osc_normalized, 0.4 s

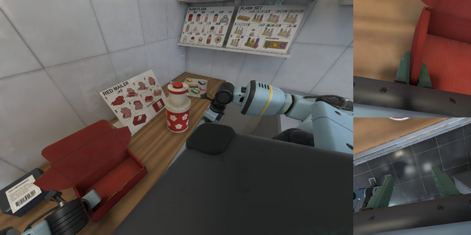R 288 -520 131, 21 0 -98, 2 -100 1, 70. L 490 56 21, 55 -2 -84, -5 -100 -1, 9. Base. Head -52 41. Camera 135 -66 577, 47 -59 -66, -78 -62 0

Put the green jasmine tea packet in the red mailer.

[0.000, 0.000, 0.000, 0.000, 0.000, 0.000, -0.28, 0.000, -0.001, 0.042, 0.000, 0.000, 0.000, 0.53, 0.000, 0.000, 0.000, 0.000, 0.000]
